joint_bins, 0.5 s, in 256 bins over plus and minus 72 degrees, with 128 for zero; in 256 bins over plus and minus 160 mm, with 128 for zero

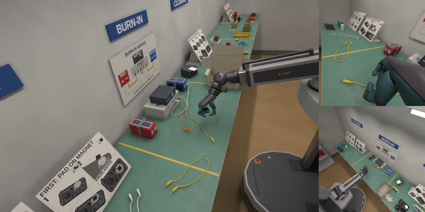R joints 9 75 19 44 -60 -42, 587 62 99, -17 38 -91, 91 40 0, 6, tips 18 30 104, 18 66 105, 6 36 87, -9 32 79, -18 32 71. Torso joints 702. Base. Camera 565 873 785, 29 -76 -58, -96 -25 -15

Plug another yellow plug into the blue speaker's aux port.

118 118 142 133 132 113 16 128 128 128 128 128 128 128 128 128 128 128 128 128 128 128 128 128 128 128
